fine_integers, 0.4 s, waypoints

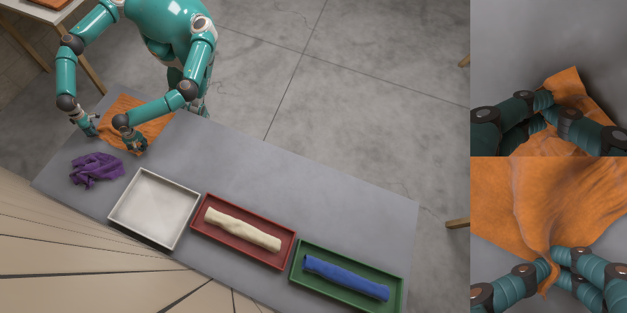R 653 -121 21, 0 0 -100, 71 71 0, 0, tips 0 -6 143, 12 7 144, -12 8 145. L 634 141 20, 1 1 -100, 72 -70 0, 0, tips 0 3 143, 12 -1 144, -12 -5 145. Base. Camera 940 769 1116, -39 -15 -91, -42 91 2
65299,-12129,2148,-12045,-29001,-31,0,0,-556,14262,1152,734,14445,-1151,783,14465,63399,14059,1952,-28884,-12194,-127,0,0,341,14251,1151,-131,14378,-1152,-536,14506,0,0,0

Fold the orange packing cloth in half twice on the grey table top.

64671,-12197,4348,-11960,-29046,35,0,0,318,13753,1152,57,14144,-1151,-117,14165,62952,14074,4152,-28847,-12197,-108,0,0,-565,13850,1151,489,14099,-1152,444,14086,-8,-13,2
